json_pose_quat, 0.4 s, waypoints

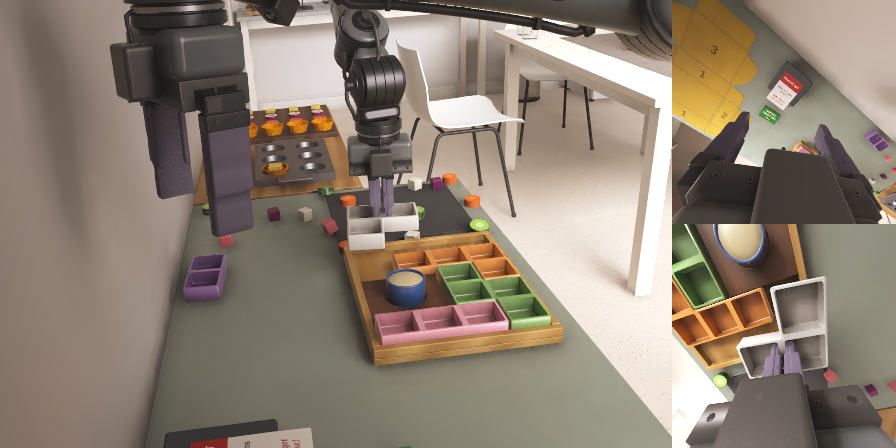R 59 -222 94, 0 0 -100, 93 -38 0, 7. L 394 187 337, 5 4 -100, 22 -98 -3, 94. Base. Camera 462 658 517, -32 -86 -41, -93 37 -7
{"right": {"position": [0.059, -0.222, 0.094], "rotation": [0.002, 0.830, 0.558, -0.001], "gripper": 0.007}, "left": {"position": [0.394, 0.187, 0.337], "rotation": [0.019, -0.994, -0.108, -0.026], "gripper": 0.094}, "base": [0.000, 0.000, 0.000]}

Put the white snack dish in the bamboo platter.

{"right": {"position": [0.054, -0.217, 0.069], "rotation": [0.003, 0.794, 0.608, -0.001], "gripper": 0.005}}
